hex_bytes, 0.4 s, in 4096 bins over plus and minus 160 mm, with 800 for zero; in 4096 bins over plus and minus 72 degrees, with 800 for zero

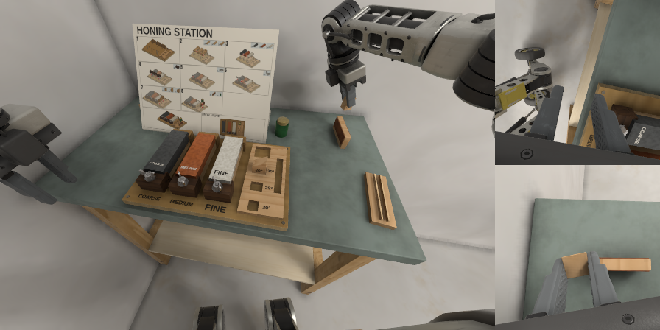R 300 272 503, 47 88 5, 10 0 -99, 23. L -321 252 175, 0 100 0, 18 0 98, 32. Base. Head -5 48. Camera 383, 0 75 67, 100 0 0

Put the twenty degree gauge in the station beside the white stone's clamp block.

452BA65E27C97F5873FEE80A7FD7FF800800800B56800800800800800
